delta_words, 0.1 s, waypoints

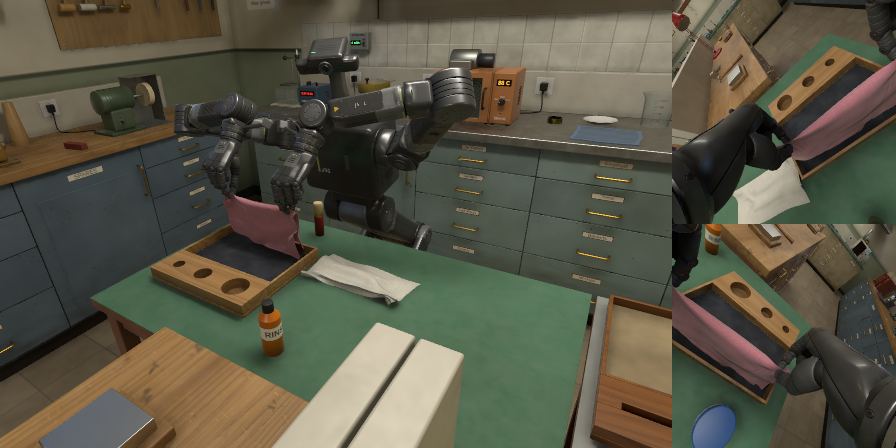R -298 409 1028, 0 100 1, -46 1 -89, 0, tips 15 39 123, 17 53 124, 7 45 63, -10 43 56, -22 42 51. L -129 411 918, 1 100 1, 63 -1 78, 0, tips 16 -42 122, 17 -55 124, 7 -45 63, -10 -43 56, -22 -42 51. Base. Camera 556, -2 45 90, 100 5 0

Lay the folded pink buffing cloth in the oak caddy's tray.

R left 21 down 51 near 32 cw 1t501512496i502488495m500500501r500500500l501499501 L left 21 down 50 near 32 tipaway 0t501490496i502512495m500500500r500499500l501501501 B500501500
